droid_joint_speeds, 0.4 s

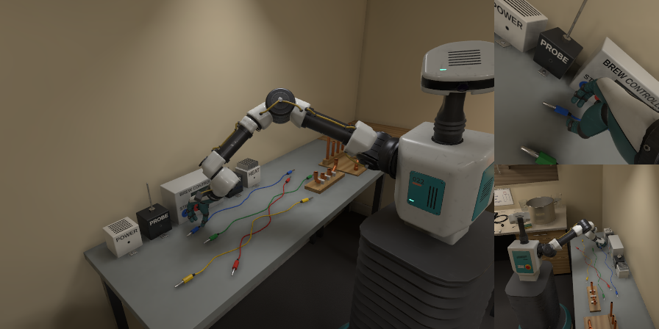R joints -36 128 81 -104 43 -73, 494 -576 37, 11 -6 -99, 27 -96 8, 31, tips 15 25 124, 24 71 125, 6 71 125, -10 40 65, -21 39 59. Torso joints 227. Base. Camera 875 294 661, -52 -75 -40, -81 59 -4

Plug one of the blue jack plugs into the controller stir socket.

[-0.18, 0.06, -0.20, 0.33, -0.10, -0.25, 0.66, 0.001, -0.001, -0.001, -0.002, -0.006, 0.000, 0.000, 0.001, 0.001, 0.000, -0.002, 0.001, -0.002, 0.000, 0.002, 0.000, 0.000, 0.000, 0.000]
